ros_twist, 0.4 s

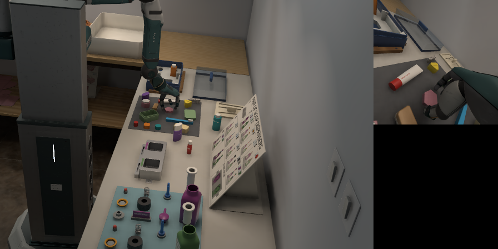R 243 -451 25, 7 1 -100, 25 -97 1, 28, tips 15 17 124, 15 78 125, 6 44 74. Base. Camera -1600 -419 1026, 86 -6 -51, -1 -100 10

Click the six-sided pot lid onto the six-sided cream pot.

twist: {linear: {x: 0.000, y: 0.000, z: -0.016}, angular: {x: 0.00, y: 0.00, z: 0.00}}
gripper: {position: 0.020}
thumb: {thumb_x: 0.000, thumb_y: 0.008, thumb_z: 0.000}
index: {index_x: 0.000, index_y: -0.011, index_z: 0.000}
middle: {middle_x: 0.000, middle_y: 0.000, middle_z: 0.000}
cmd_vel: {linear: {x: 0.000, y: 0.000}, angular: {z: 0.000}}
